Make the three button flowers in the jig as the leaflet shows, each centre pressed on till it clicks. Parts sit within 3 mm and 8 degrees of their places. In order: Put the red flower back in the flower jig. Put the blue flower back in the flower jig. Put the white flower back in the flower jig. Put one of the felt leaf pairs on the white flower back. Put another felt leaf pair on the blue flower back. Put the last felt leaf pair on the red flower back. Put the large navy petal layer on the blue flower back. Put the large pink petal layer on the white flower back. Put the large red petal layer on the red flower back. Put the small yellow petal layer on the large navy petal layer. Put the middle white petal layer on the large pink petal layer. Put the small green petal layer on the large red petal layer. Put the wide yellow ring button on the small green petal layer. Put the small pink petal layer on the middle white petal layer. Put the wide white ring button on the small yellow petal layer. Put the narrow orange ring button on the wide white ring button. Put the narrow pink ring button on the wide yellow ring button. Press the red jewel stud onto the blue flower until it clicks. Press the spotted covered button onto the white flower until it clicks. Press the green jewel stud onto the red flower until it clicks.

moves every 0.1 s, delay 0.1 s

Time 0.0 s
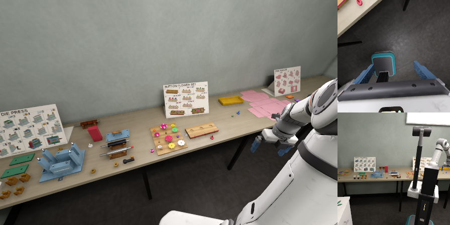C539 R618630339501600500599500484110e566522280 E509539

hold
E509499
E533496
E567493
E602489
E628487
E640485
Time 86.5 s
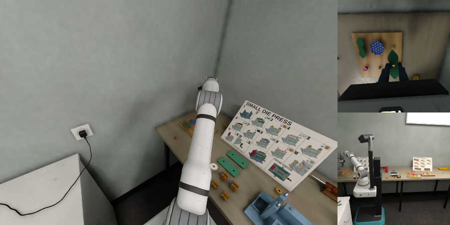C536 R574638443500600501579500561022e545561354 E468536

R542491445499495500500
R543493445500495500500
R543494445500495500500
R543494445500495500500
R543494445499495499500
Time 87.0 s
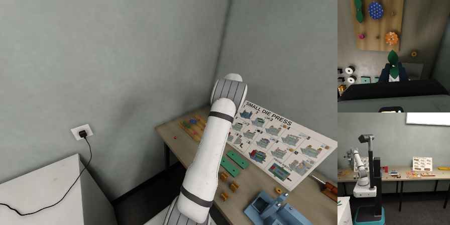C536 R596633415500600500573500568022e552546337 E468536

R543493445499496499500
R543493445500496500500
R543494445500495500500
R543494445500495500500
R543494446499495500500
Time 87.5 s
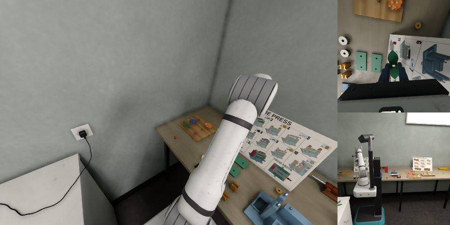C536 R618630387500600500567500574022e560540322 E468536

R543494445499496500500
R543494445499496500500
R543494445500495499500
R543494445500495499500
R543494445500495500500
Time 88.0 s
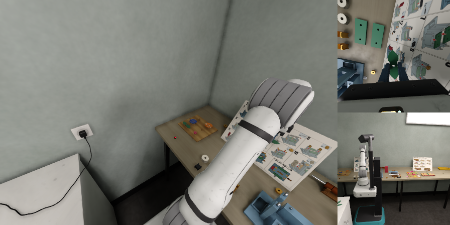C536 R640627359500600500561500579022e568539309 E468536

R543494446500495500500
R543495446500495500500
R543495445499496499500
R542495446499496499500
R539495450500496500500
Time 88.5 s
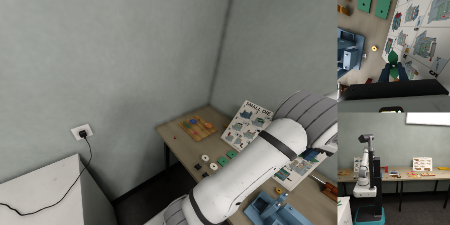C536 R662624332500600500554500584022e579543299 E468536

R531496461500496500500
R521497473
R510498487
hold
hold
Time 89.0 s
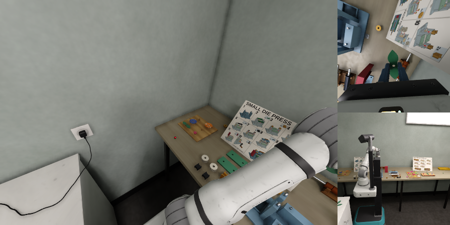C536 R674623317500600500550500586022e585547294 E468536

hold
hold
hold
B498500500
B495500499
B492500497
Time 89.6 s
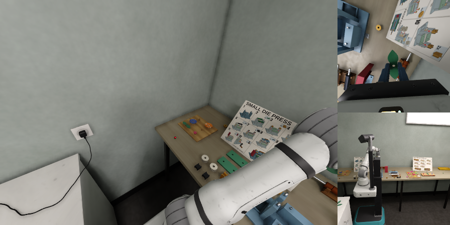C536 R674623317500600500550500586022e585547294 E468536

B489500495
B485500493
B481500490
B478500488
B475501487
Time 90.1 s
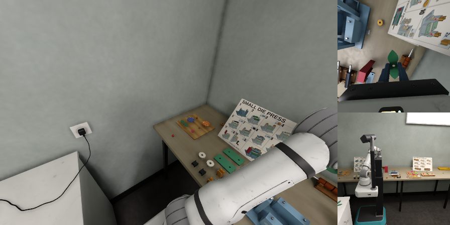C536 R674623317500600500550500586022e586547293 E468536

B471501486
B468501487
B465501487
B463502486
B460502485
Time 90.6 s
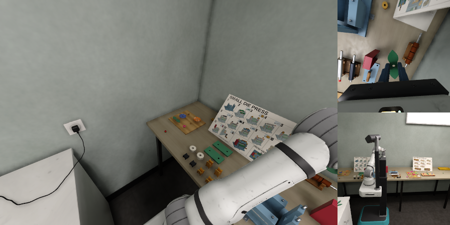C536 R674623317500600500550500586022e586547292 E468536

B457502485
B454503486
B452503486
B451503486
B449503487
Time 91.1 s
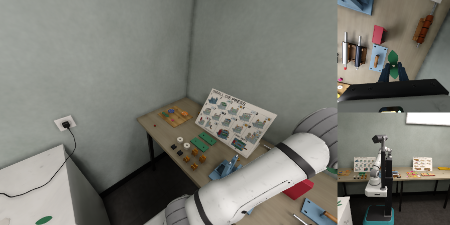C536 R674623317500600500550500586022e587547292 E468536

B447504488
B445504487
B444504487
B442504487
B441504486
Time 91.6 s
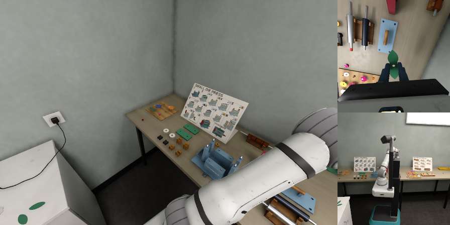C536 R674623317500600500550500586022e587547291 E468536

B441504485
B441505485
B441505485
B441505486
B441505487
